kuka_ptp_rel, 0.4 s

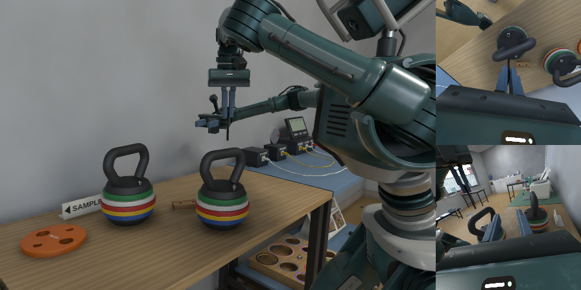R joints 80 77 -97 81 5 72 -108, 476 -326 264, 25 97 -1, 97 -25 0, 34. L joints 118 -9 -93 72 -60 91 3, 378 -138 324, -2 -2 -100, 98 21 -2, 6. Torso joints 376. Base. Camera 304 751 412, 11 -97 -20, -99 -12 3

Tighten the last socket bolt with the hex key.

L: PTP_REL {A1 6.19, A2 4.54, A3 -4.19, A4 12.59, A5 5.93, A6 -8.11, A7 41.89}
L: GRIP(0.0)
